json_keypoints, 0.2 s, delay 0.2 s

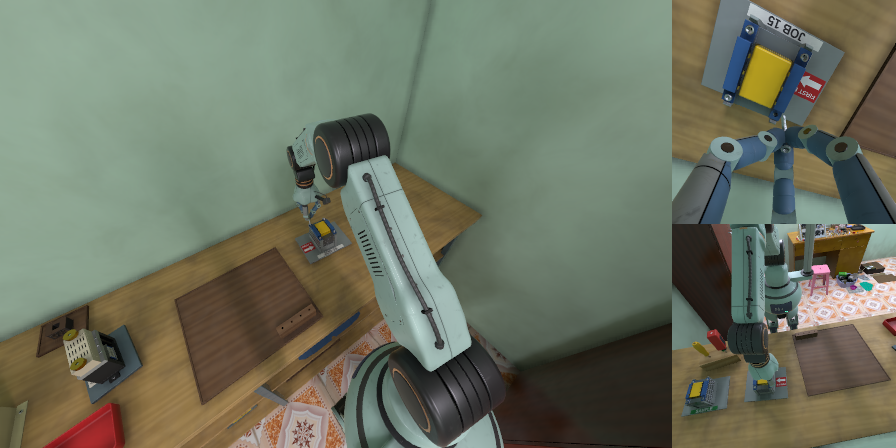R 593 -104 158, -1 0 -100, 16 99 0, 0, tips 0 -6 146, 7 4 146, -8 4 146. Base. Camera 34 164 768, 55 -39 -73, -58 -82 0
{"arm": {"points": [593.7, -104.8, 277.5, 591.1, -114.2, 157.5, 594.4, -94.5, 157.5], "thumb": [0.0, -6.2, 146.0], "index": [7.1, 4.1, 146.1], "middle": [-7.5, 4.2, 146.2]}, "base": [0.0, 0.0, 0.000]}

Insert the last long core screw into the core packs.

{"arm": {"points": [600.5, -111.8, 270.6, 598.6, -121.7, 150.6, 601.9, -102.0, 150.6], "thumb": [0.0, -0.5, 142.8], "index": [-0.9, 0.9, 142.0], "middle": [0.7, -0.1, 141.1]}}
